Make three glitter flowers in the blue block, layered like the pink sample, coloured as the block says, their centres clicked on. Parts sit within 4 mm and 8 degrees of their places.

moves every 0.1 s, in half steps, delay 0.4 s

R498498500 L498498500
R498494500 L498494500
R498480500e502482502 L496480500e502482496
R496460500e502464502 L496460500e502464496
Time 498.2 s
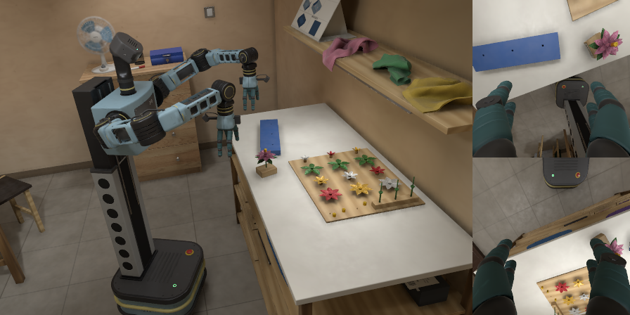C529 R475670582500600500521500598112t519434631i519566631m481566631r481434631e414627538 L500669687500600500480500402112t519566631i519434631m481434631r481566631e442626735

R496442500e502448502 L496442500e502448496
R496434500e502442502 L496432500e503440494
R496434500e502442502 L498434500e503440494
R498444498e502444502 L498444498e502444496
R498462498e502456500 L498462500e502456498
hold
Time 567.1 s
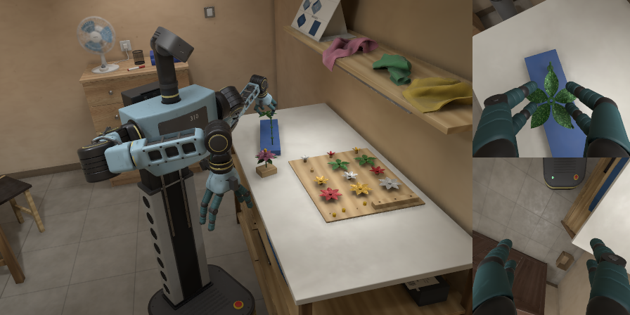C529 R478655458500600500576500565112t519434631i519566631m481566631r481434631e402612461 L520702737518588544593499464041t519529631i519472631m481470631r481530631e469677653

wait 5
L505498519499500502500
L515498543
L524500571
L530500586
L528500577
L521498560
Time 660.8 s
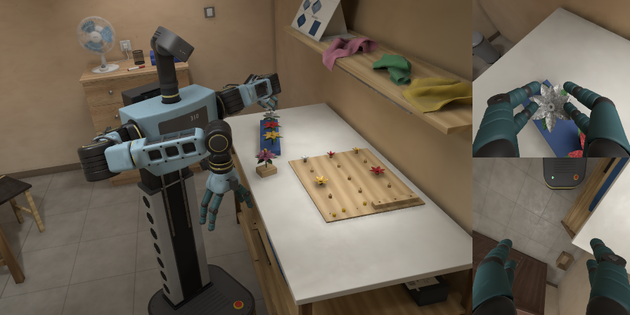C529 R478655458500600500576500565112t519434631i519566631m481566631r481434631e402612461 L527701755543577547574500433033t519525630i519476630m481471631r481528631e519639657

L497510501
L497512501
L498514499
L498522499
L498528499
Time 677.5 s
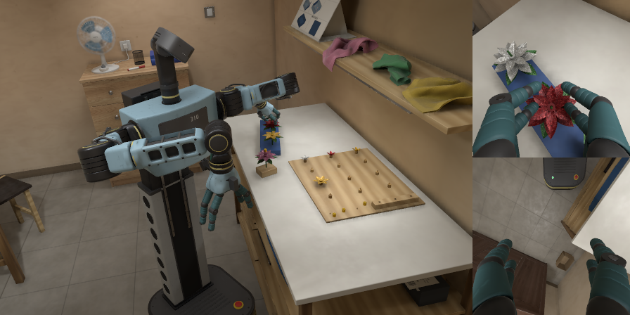C529 R478655458500600500576500565112t519434631i519566631m481566631r481434631e402612461 L526708724541580545574500433028t519522630i519478631m481472631r481528631e537634638

L497498501r500495500
L497496501t500503500i500497500m500502500r500498500
L497494501t500508500i500492500m500497500r500502500
L498488499t500511501i500489501m500494500r500505500
L501472489500504500500i500491501m500494500r500505500
L507458476500510500500i500494500r500504500
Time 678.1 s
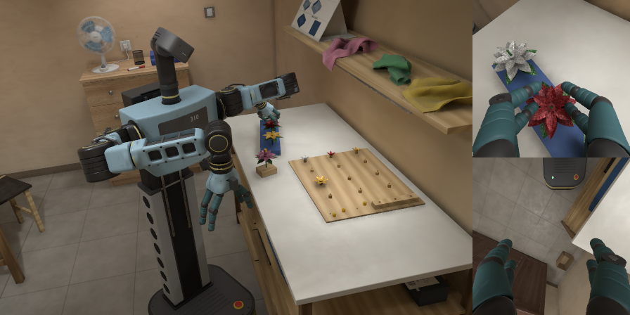C529 R478655458500600500576500565112t519434631i519566631m481566631r481434631e402612461 L526708724541580545574500433029t519523630i519478631m481472631r481529631e537634638

L518456448501524498500t500502500m500498500
L526464421501536498500t500502500i500497500m500498500r500502500
L534480400501544498500
L539494391499548497500i500499500
L539506386498550499500
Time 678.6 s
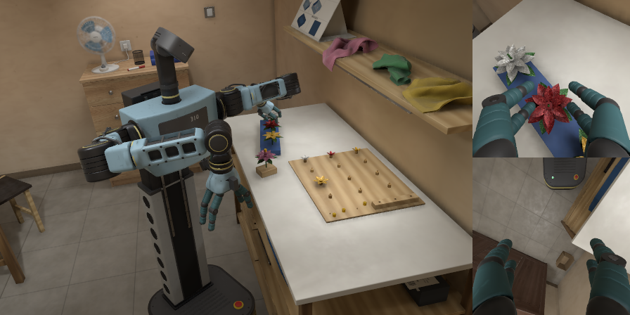C529 R478655458500600500576500565112t519434631i519566631m481566631r481434631e402612461 L527704722542580543572500431050t519533631i519467631m481466631r481533631e538633636

L540514385498552499500
L540516385498552499500
L540518385499552497500
L538518384499552497500
L538518384499552497500
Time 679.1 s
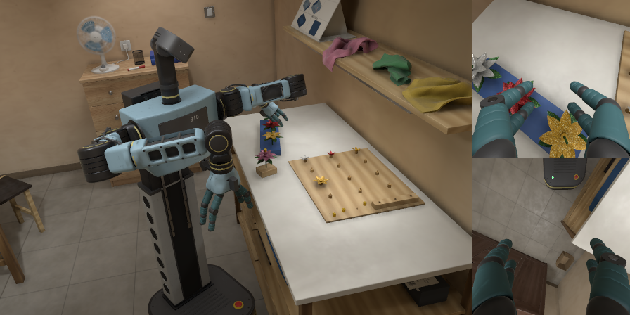C529 R478655458500600500576500565112t519434631i519566631m481566631r481434631e402612461 L535702700554579529546501411054t519535631i519465631m481465631r481535631e544631624

L538518384498552499500
L538518384498552499500
L538518384497554498500
L538518384497554498500
L538518384497552498500
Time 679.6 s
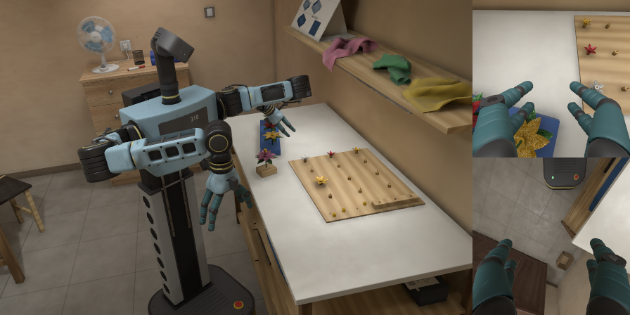C529 R478655458500600500576500565112t519434631i519566631m481566631r481434631e402612461 L543705680561579511517501401054t519535631i519465631m481465631r481535631e546630616

L538518384498552499500e502498432
L538518384499552497500e499502428
L535518384499552497500
L535518384498552499500
L534516386498550499500
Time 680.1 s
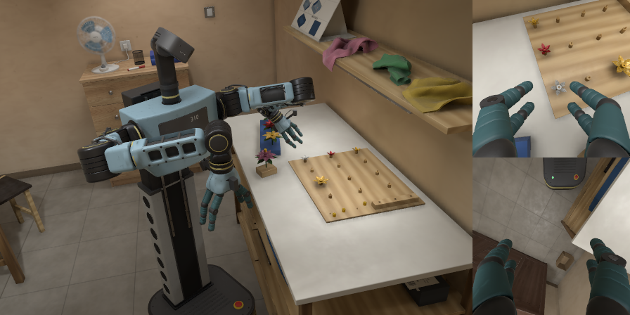C529 R478655458500600500576500565112t519434631i519566631m481566631r481434631e402612461 L551709657561578489482500402054t519535631i519465631m481465631r481535631e547629605

L536516387498550499500
L536516387498550499500
L536516387498552499500
L537516385497552498500
L533516388497550498500
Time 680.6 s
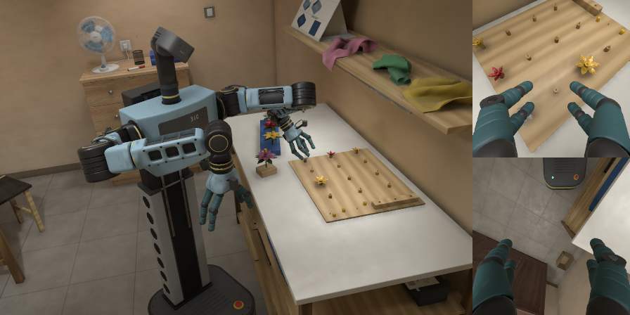C529 R478655458500600500576500565112t519434631i519566631m481566631r481434631e402612461 L558712633554578469450500413054t519535631i519465631m481465631r481535631e547629591

L532516394498546499500
L526512414498538499500
L517508436498528499500
L509504464
L505500482498508499500
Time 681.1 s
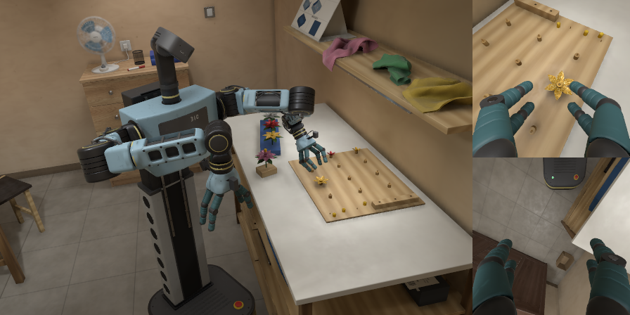C529 R478655458500600500576500565112t519434631i519566631m481566631r481434631e402612461 L566716611541577451424500436054t519535631i519465631m481465631r481535631e543628577

hold
L498498499
hold
hold
hold
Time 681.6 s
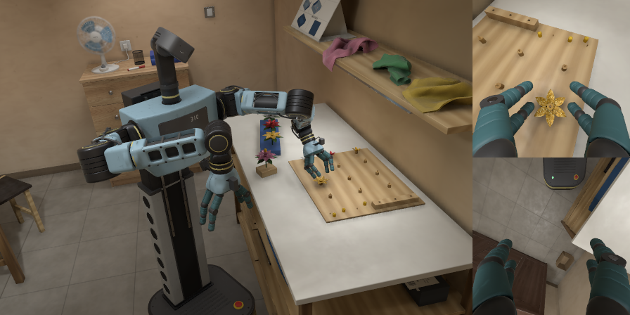C529 R478655458500600500576500565112t519434631i519566631m481566631r481434631e402612461 L569717600533577445414499448054t519535631i519465631m481465631r481535631e541629571

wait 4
L499514502501500498500
L499528502
L499540502
L498540503
L496532503
L497520501t500494500i500506500m500506500r500494500e504508509
L497510501t500498500i500502500m500502500r500498500
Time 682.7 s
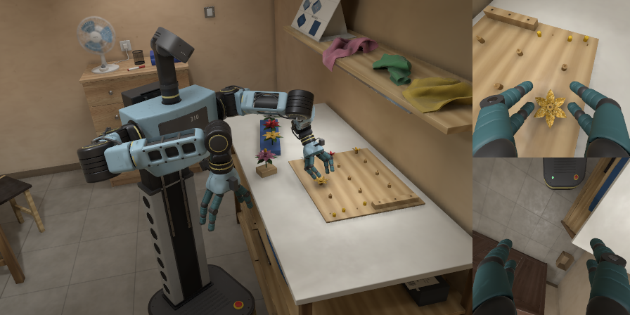C529 R478655458500600500576500565112t519434631i519566631m481566631r481434631e402612461 L569720600533576445414500448054t519535631i519465631m481465631r481535631e541631572

Lt500497500i500504500m500504500r500496500
L497502501t500495500i500505500m500505500r500495500
hold
Lt500494500i500505500m500505500r500495500
Lt500495500i500505500m500501500r500499500
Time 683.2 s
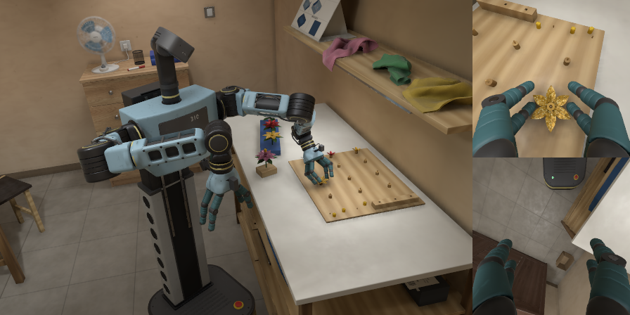C529 R478655458500600500576500565112t519434631i519566631m481566631r481434631e402612461 L569725600533576445414500448048t519532631i519468631m481468631r481532631e542633574

Lt500498499i500503499m500504499r500496499
Li500502499
L498490499
L497480501
L497470501
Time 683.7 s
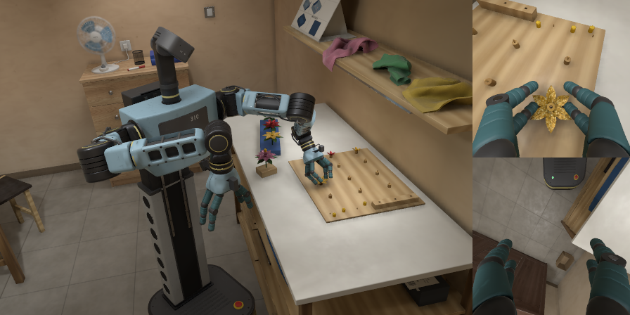C529 R478655458500600500576500565112t519434631i519566631m481566631r481434631e402612461 L569726600533577445414500448035t519525631i519474631m481471631r481529631e542633574

L499468502
L499476502
hold
L498494499
hold
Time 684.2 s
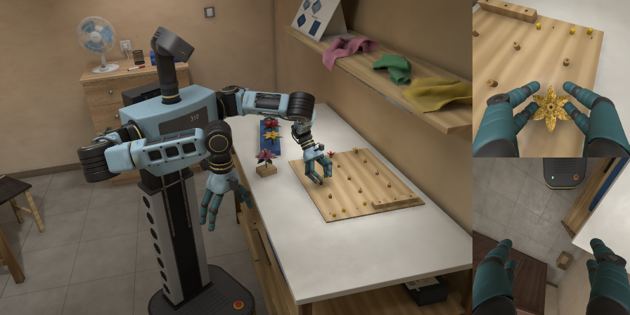C529 R478655458500600500576500565112t519434631i519566631m481566631r481434631e402612461 L569724600533577445414500448033t519525630i519476630m481471631r481528631e542632573

hold
L497498501
hold
hold
hold
L486490520500496500500
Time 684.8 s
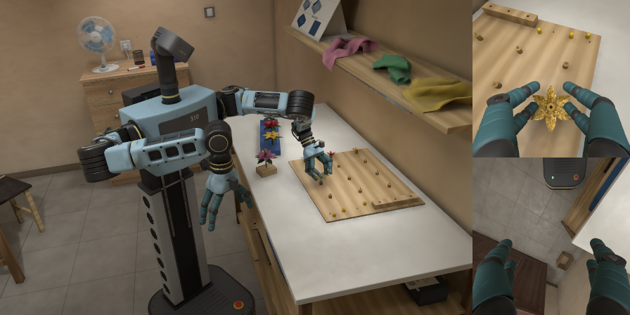C529 R478655458500600500576500565112t519434631i519566631m481566631r481434631e402612461 L569721600533577445414500448033t519525630i519476630m481472631r481528631e541630572

L472480542500490500500
L453468572500482500500
L439458592500476500500
L430452608500474500500
L427450613500472500500
L428448616500472500500e522492588
L428448616500472500500e519468609
L425448616500470500500e513458620
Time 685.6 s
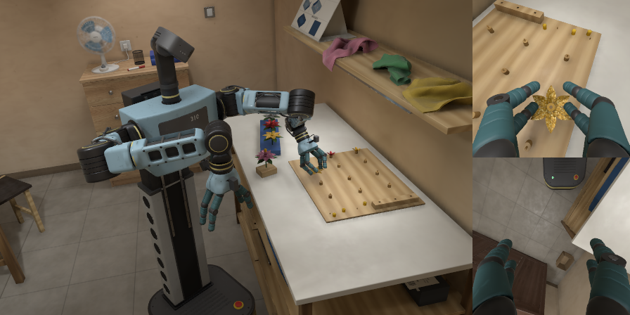C529 R478655458500600500576500565112t519434631i519566631m481566631r481434631e402612461 L564717609537577448418500442033t519525630i519476630m481472631r481528631e543630576

L424450615500470500500e504458624
L423456617500470500500e496468622
L423464617500470500500e487480626
L420476618500470500500
L419484620500470500500
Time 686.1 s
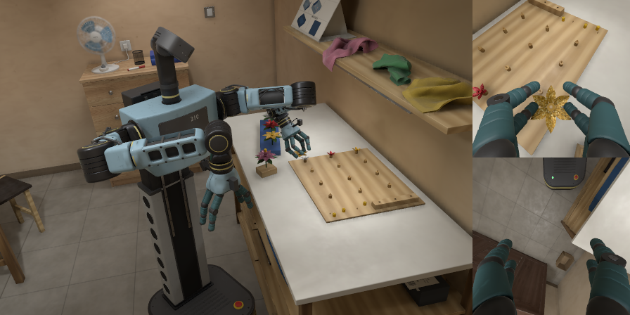C529 R478655458500600500576500565112t519434631i519566631m481566631r481434631e402612461 L549706634548577457433501426033t519525630i519476630m481472631r481528631e547626599

L420490622500470500500
L420492622502468501500
L420494622502468501500
L420496622502468501500
L422500622502470501500
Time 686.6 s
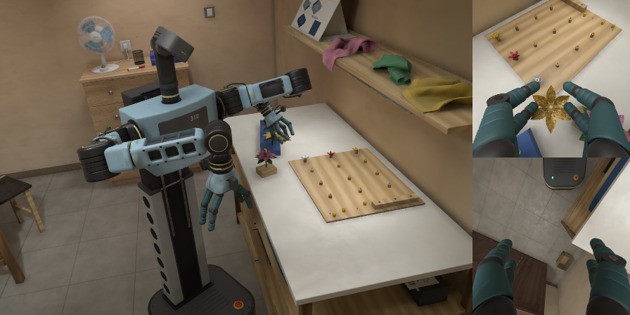C529 R478655458500600500576500565112t519434631i519566631m481566631r481434631e402612461 L534700658556576467449500414033t519525630i519476630m481472631r481528631e544626623

L426504615501470498500
L438506594503476499500
L455508569503482499500
L473504540503488499500
hold
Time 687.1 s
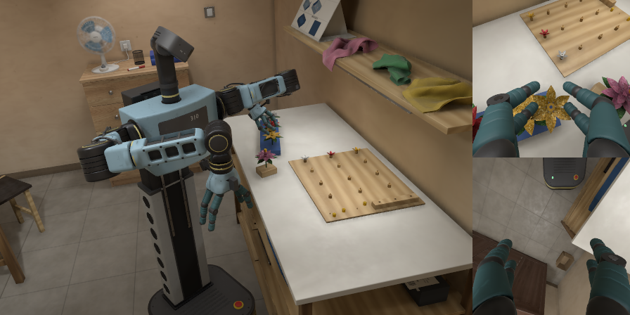C529 R478655458500600500576500565112t519434631i519566631m481566631r481434631e402612461 L521699679560577478466500406033t519525630i519476630m481472631r481528631e536631640

hold
hold
hold
hold
hold
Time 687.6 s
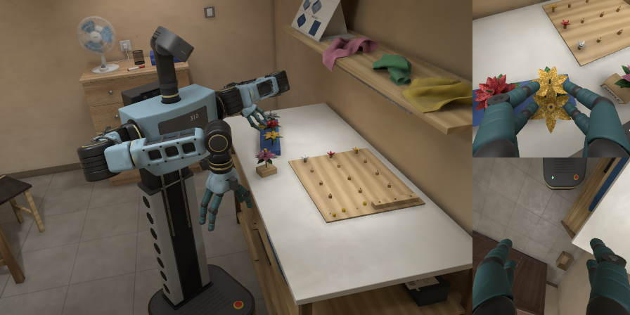C529 R478655458500600500576500565112t519434631i519566631m481566631r481434631e402612461 L512700693563576486477500403033t519525630i519476630m481472631r481528631e528634649

hold
hold
L497500501
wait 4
L514498496
L532500493497500501500
L554500489
L565500486
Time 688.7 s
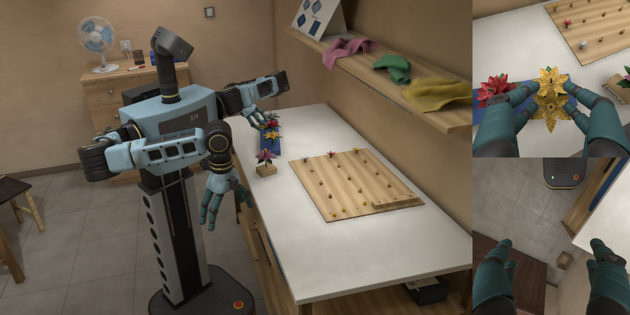C529 R478655458500600500576500565112t519434631i519566631m481566631r481434631e402612461 L512701693563577486478501403033t519525630i519476630m481472631r481528631e528634649

L561500486
L547500490
L527500492
L511502497
L501504498
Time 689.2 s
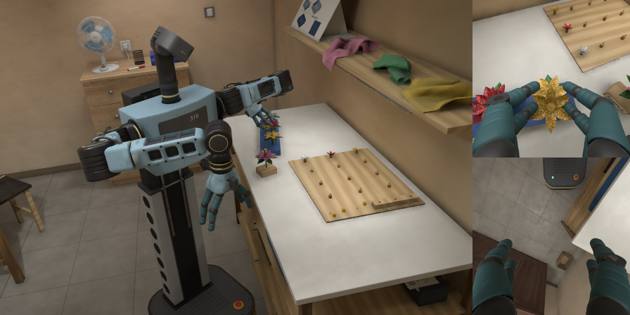C529 R478655458500600500576500565112t519434631i519566631m481566631r481434631e402612461 L522701691562577485478499403033t519525630i519476630m481472631r481528631e533632644

L497506501
L497506501
L497508501
L497510501
L497516501
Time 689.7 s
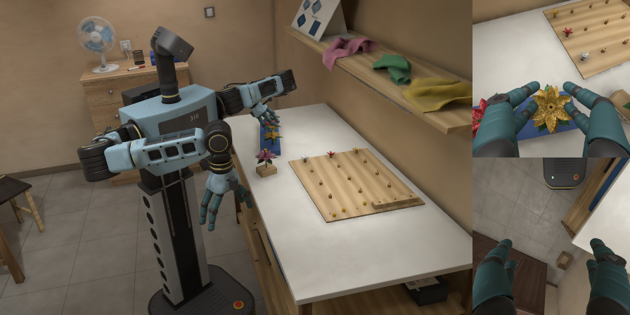C529 R478655458500600500576500565112t519434631i519566631m481566631r481434631e402612461 L526701690563577485478499403033t519525630i519476630m481472631r481528631e534632642

L497522501
L498528499
L498526499
L498522499
hold
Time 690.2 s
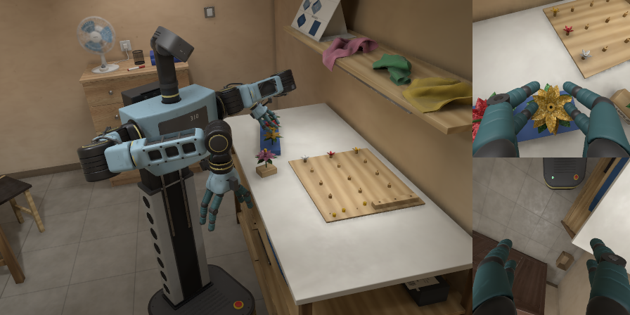C529 R478655458500600500576500565112t519434631i519566631m481566631r481434631e402612461 L526704690563577485478499403033t519525630i519476630m481472631r481528631e533632643

hold
hold
hold
hold
hold
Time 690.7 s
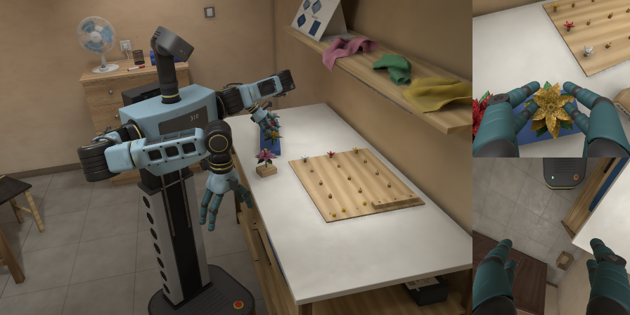C529 R478655458500600500576500565112t519434631i519566631m481566631r481434631e402612461 L526708690563577485478499403033t519525630i519476630m481472631r481528631e533633644

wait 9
L497498501
L497496501t500503501i500497501m500501500r500499500
L497492501503500499500t500507501i500493501m500497500r500503500
L498488499t500509500i500491500m500495500r500506500
L506476490501496498500i500493500m500495500r500506500
L518466476500492500500t500503500r500504500
L543468448500482500500i500498500
L567482421500474500500t500495500i500505500m500505500r500495500
L585504401498466499500i500505500m500505500r500495500
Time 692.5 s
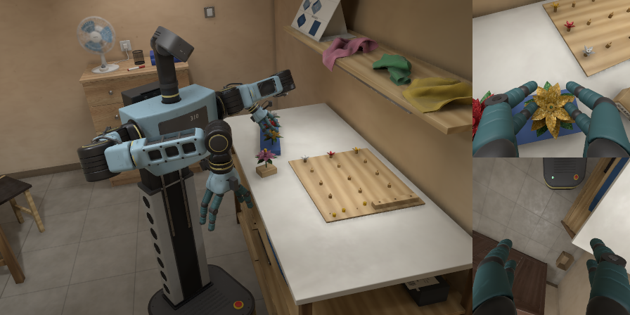C529 R478655458500600500576500565112t519434631i519566631m481566631r481434631e402612461 L526707690563577486478500402047t519532631i519469631m481468631r481532631e533632643

L589524394498464499500t500495500i500505500m500505500r500495500
L589542394498464499500t500495500i500505500m500505500r500495500
L586552397499464502500t500499500i500501500m500501500r500498500
L584554400499464502500t500498499i500504499m500504499r500496499
L579552404499466502500t500498500i500502500m500502500r500498500
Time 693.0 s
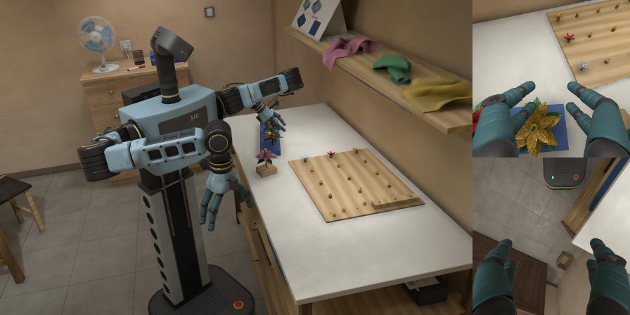C529 R478655458500600500576500565112t519434631i519566631m481566631r481434631e402612461 L537704678564577496493501400043t519530631i519470631m481470631r481530631e543624625

L564542419499472502500i500503500m500503500r500497500
L546532439500480500500t500498500i500502500m500502500
L525518464500488500500t500501500i500500501m500500501r500500501
Lt500500501i500499500
L503502495t500500501
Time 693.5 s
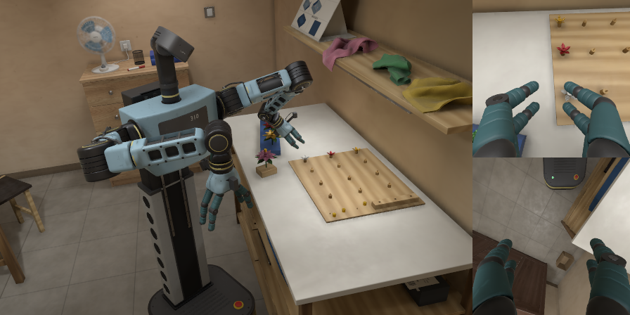C529 R478655458500600500576500565112t519434631i519566631m481566631r481434631e402611461 L554714659563576512517501402035t519526631i519475631m481474631r481526631e545615608

hold
Lm500500499r500500499
L498498499t500500499
hold
hold
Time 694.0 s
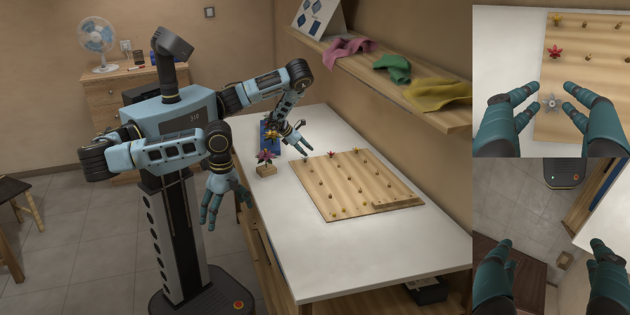C529 R478655458500600500576500565112t519434631i519566631m481566631r481434631e402611461 L559717653562577516524501403034t519525632i519475631m481474632r481526632e545613605

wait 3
L497512501
L498526499498500499500
L498538499
L500538500
L499530502
L497520501t500495500i500505500m500505500r500495500
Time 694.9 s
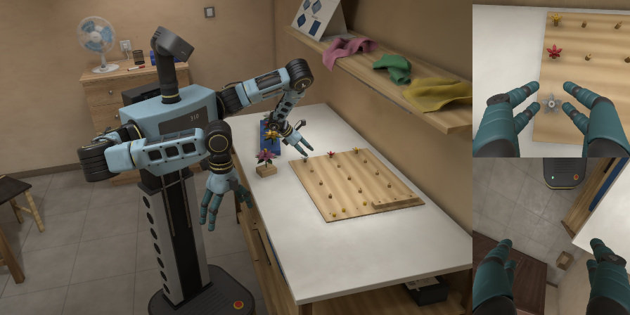C529 R478655458500600500576500565112t519434631i519566631m481566631r481434631e402611461 L559718653562577516524501403034t519525631i519475631m481475631r481525631e545613605

Lt500498500i500502500m500501500r500499500
L497506498i500503500m500503500r500497500
Lt500496500i500504500m500504500r500496500
hold
Lt500496500i500504500m500504500r500496500
